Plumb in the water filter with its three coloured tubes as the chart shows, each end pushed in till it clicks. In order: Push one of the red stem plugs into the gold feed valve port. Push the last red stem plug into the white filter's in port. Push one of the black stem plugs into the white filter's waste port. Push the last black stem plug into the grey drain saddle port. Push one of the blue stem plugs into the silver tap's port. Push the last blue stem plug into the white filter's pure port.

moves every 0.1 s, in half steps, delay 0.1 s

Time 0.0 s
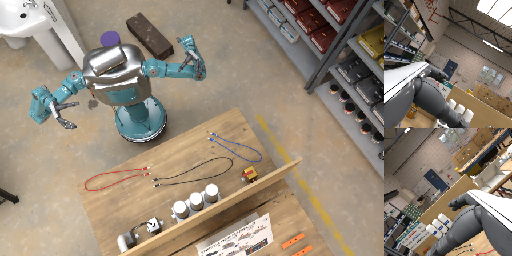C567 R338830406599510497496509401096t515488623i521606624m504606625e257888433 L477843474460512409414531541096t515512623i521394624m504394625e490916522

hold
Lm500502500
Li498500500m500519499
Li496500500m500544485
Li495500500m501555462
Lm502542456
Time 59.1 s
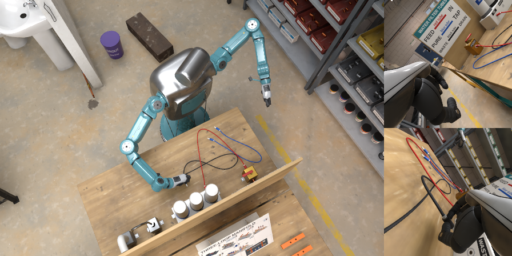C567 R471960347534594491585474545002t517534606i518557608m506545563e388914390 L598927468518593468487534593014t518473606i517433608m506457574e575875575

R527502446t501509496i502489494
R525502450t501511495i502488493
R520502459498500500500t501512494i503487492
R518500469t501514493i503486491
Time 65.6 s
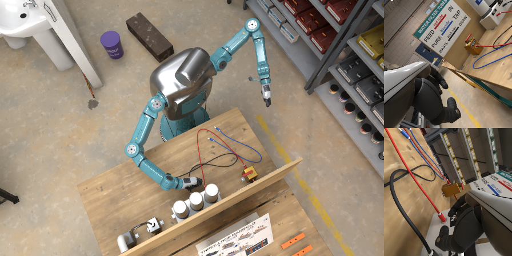C567 R488950341536589473590475536014t518526606i517567608m506544573e395914387 L598927468518593468487534593014t518473606i517433608m506457574e575875575

R550500570506536499500m500500501
R552498569506534499500
R552498569506534499500
R552500567504534499500
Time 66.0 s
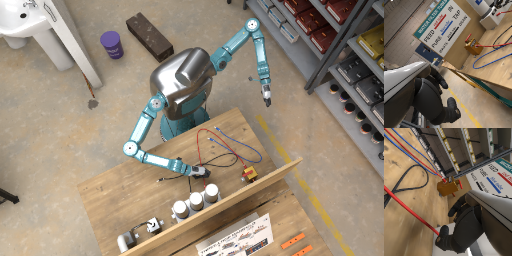C567 R499950355528590468596474511014t518527606i517567608m506544574e393912387 L598927468518593468487534593014t518473606i517433608m506457574e575875575

R552498565504536499500
R551496563504538499500
R549496560504536497500
R529498536502522498500
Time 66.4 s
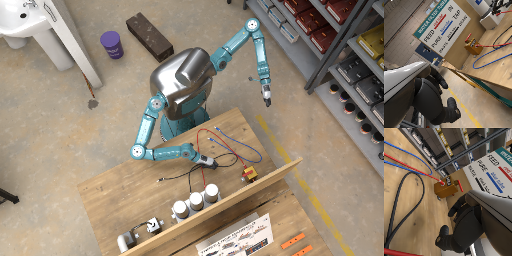C567 R509950370520591465595474485014t518527606i517567608m506544574e405919384 L598927468518593468487534593014t518473606i517433608m506457574e575875575

R510500513
hold
hold
hold
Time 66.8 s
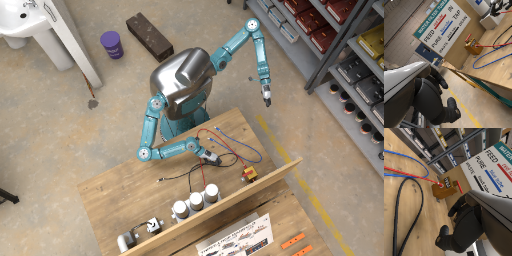C567 R513950375517592463593473476014t518527606i517567608m506544574e411922384 L598927468518593468487534593014t518473606i517433608m506457574e575875575

B499497501
B497491502
B495484503
B492478503
B490471505
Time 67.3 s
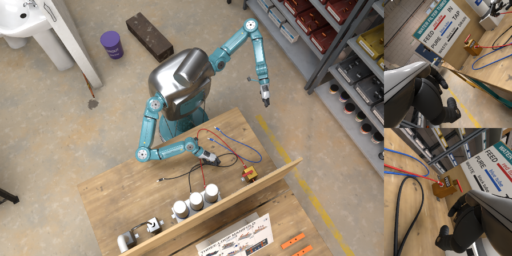C567 R510950374517592464593473476014t518527606i517567608m506544574e408922382 L595928468518593468487534593014t518473606i517433608m506457574e571875575

B488465506
B487460507
B485455508
B484451509
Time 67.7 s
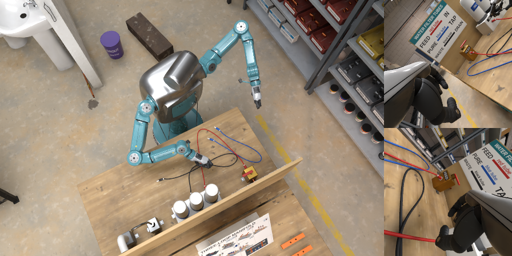C567 R498950369518592464594473478014t518527606i517567608m506544574e396922376 L580927465519593468485534593014t518473606i517433608m506457574e555875571

B482447510
B481443510
B480439510
B479436511
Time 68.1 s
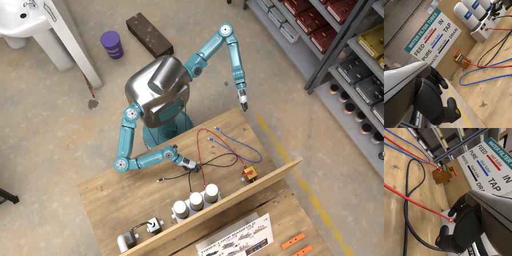C567 R479950362519592464594473481014t518527606i517567608m506544574e376922366 L558928460520593469483534592014t518473606i517433608m506457574e529875566

B478435512
B478434512
B478433512
B478433512
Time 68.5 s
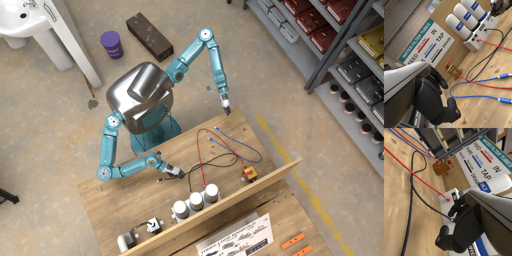C567 R455950353520592465595473484014t518527606i517567608m506544574e353922352 L531927454521593470479534592014t518473606i517433608m506457574e499875558

B478434512
B479435511
B479437511
B480439511
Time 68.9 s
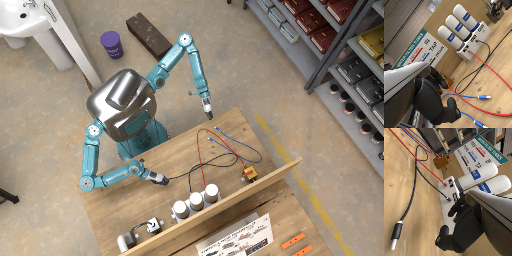C567 R431950342521592466596473488014t518527606i517567608m506544574e329922338 L504927445522593471476534591014t518473606i517433608m506457574e467875549

B481442510
B482446509
B483451509
B485455508
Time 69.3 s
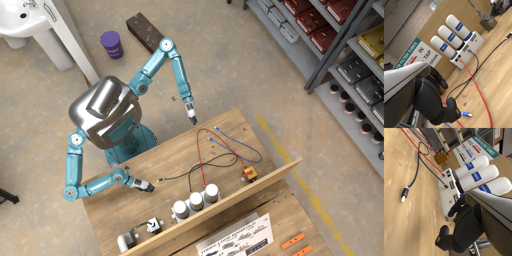C567 R411950331523592467596473491014t518527606i517567608m506544574e309922324 L480927437523593471473534590014t518473606i517433608m506457574e440875539

B487460507
B489466506
B490472505
B492478504
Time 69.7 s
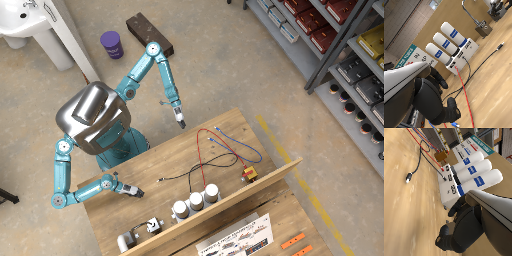C567 R397950324523592467596473493014t518527606i517567608m506544574e295922315 L464927431524593472471534589014t518473606i517433608m506457574e422875533

B495484503
B497490502
hold
hold
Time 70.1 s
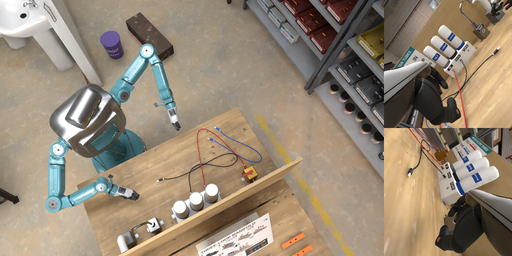C567 R391950321524592467596473494014t518527606i517567608m506544574e289922310 L457927429524593472470534589014t518473606i517433608m506457574e414875530

hold
hold
hold
hold
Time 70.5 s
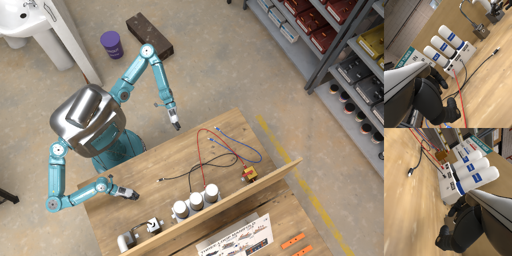C567 R391950321524592467596473494014t518527606i517567608m506544574e290922310 L457927429524593472470534589014t518473606i517433608m506457574e414875530

R505500503500502500500
R520504515502516500500
R536506529502530500500
R548508540502536500500
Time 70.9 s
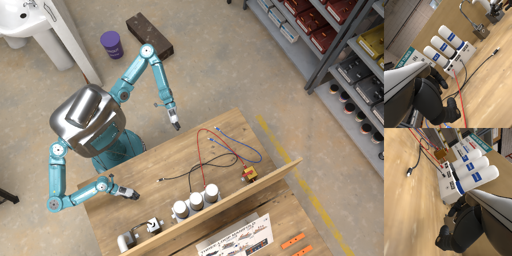C567 R393950322522592467596473489014t518527606i517567608m506544574e293924311 L457927429524593472470534589014t518473606i517433608m506457574e414875530

R550506541502538500500
R548504540504538497500
R548502540502538498500
R546502540502538498500e596506551
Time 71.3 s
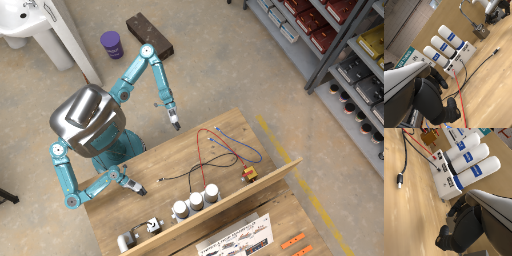C567 R403952330513593465589473463014t518527606i517567608m506544574e314930318 L457927429524593472470534589014t518473606i517433608m506457574e414875530

R546500540502538498500
R546500538502538498500
R546502538502538498500
R546502538502538498500
